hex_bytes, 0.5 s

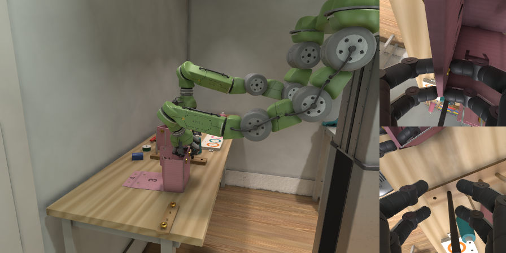R -11 284 1104, 0 100 0, -80 0 59, 32, tips 19 -24 146, 18 24 147, -18 24 147, -18 -24 147. L 7 375 1000, 30 79 53, -95 25 16, 9, tips 19 14 131, 18 -11 132, -18 -12 132, -18 9 130. Base. Camera 487, 1 25 97, 100 -2 0

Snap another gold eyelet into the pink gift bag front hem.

7FA81880580080CC19BE08008008008008008008008008008008008007877C07506EF8918B2B738038AD81280073F7FA80074F7FD8008B97FD800800800
